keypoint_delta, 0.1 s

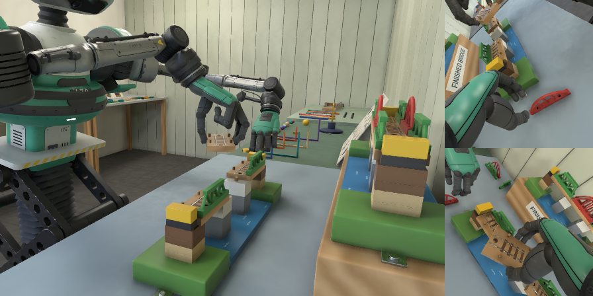R -1 146 707, 1 100 1, 100 -1 4, 53, tips 15 12 124, 24 80 125, 6 81 125, -10 42 56, -22 41 51. L 115 249 936, 1 100 1, 34 -1 94, 26, tips 15 -27 125, 24 -67 126, 6 -67 125, -10 -40 66, -21 -39 60. Base. Camera 331, 1 23 97, 100 -2 0

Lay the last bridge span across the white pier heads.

R508501480515501509484501488t501514498i499493500m500494499r500500501l501499501 L500500500t500500500i500500500m500500500r500499500l500500500 B500500500
